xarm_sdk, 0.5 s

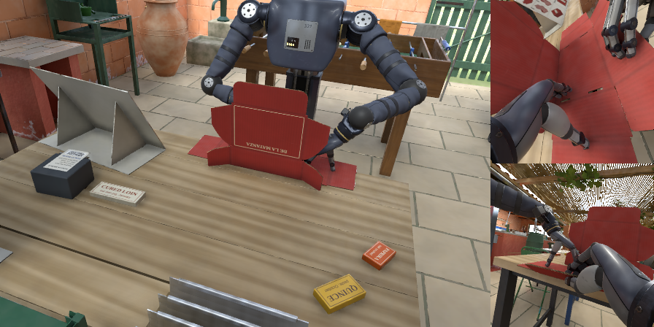R 408 110 821, 53 67 -52, 68 3 73, 0, tips 13 36 125, 22 47 123, 3 50 125, -13 52 121, -29 50 109. L 541 184 797, 1 -1 -100, -33 94 -2, 96, tips 14 12 123, 21 -106 124, 3 -107 125, -12 -107 121, -28 -104 102. Base. Camera 1594 269 1422, -81 -26 -52, -33 94 5
right.set_servo_cartesian([408.2, 110.0, 820.8, 125.6, -26.3, 124.0])
right.set_gripper_position(0)
right.move_thumb(13.2, 35.8, 124.7)
right.move_index(21.7, 47.4, 123.4)
right.move_middle(3.4, 50.0, 125.1)
right.move_ring(-13.3, 51.8, 121.1)
right.move_little(-28.6, 49.9, 109.3)
left.set_servo_cartesian([540.8, 184.3, 797.4, -179.0, 0.5, -160.9])
left.set_gripper_position(850)
left.move_thumb(14.1, 11.9, 123.0)
left.move_index(21.4, -106.0, 124.1)
left.move_middle(2.9, -106.7, 125.5)
left.move_ring(-12.4, -106.6, 121.2)
left.move_little(-27.7, -104.4, 102.2)
base.move(0.0, 0.0, 0.0)

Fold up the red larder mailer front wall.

right.set_servo_cartesian([427.4, 110.6, 831.8, 147.7, -36.4, 111.9])
right.move_thumb(16.4, 66.3, 110.6)
right.move_index(20.3, 44.3, 122.1)
right.move_middle(4.7, 43.3, 121.7)
right.move_ring(-13.2, 50.7, 121.0)
right.move_little(-26.0, 45.1, 107.3)
left.set_servo_cartesian([540.1, 185.3, 790.3, -180.1, 0.0, -160.9])
left.move_thumb(15.3, 12.0, 123.1)
left.move_index(20.8, -105.4, 124.6)
left.move_middle(3.6, -107.7, 125.8)
left.move_ring(-12.0, -106.2, 121.6)
left.move_little(-27.7, -104.7, 102.2)
